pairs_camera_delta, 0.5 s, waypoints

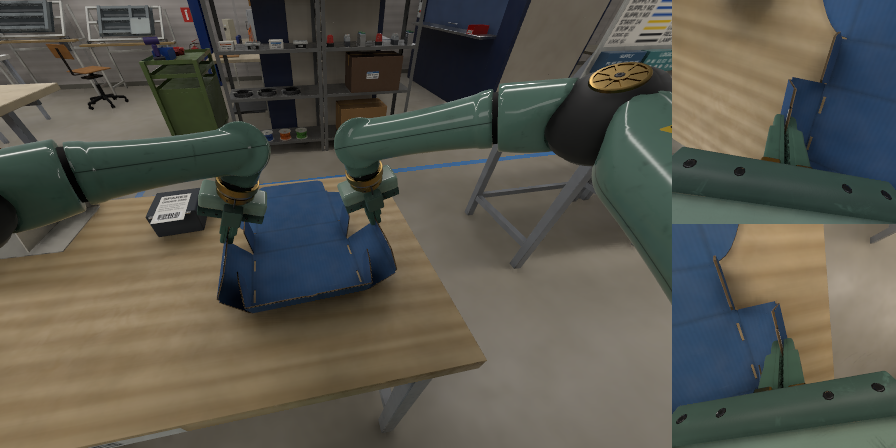R 88 -14 585, 25 59 77, 93 -36 -3, 2. L -224 26 525, -39 68 62, 90 15 41, 3. Base. Head -11 42. Camera 1346, 0 -74 -67

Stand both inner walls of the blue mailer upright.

R: position x=+22 y=+12 z=+18 rotation rx=-3.3 ry=-7.6 rz=+8.1 grip=+45 | L: position x=-40 y=+28 z=+14 rotation rx=+3.8 ry=+10.4 rz=-11.5 grip=+40 | base forward=+0 left=+0 turn_left=+0.0 | head pan=+0.8 tilt=+0.3
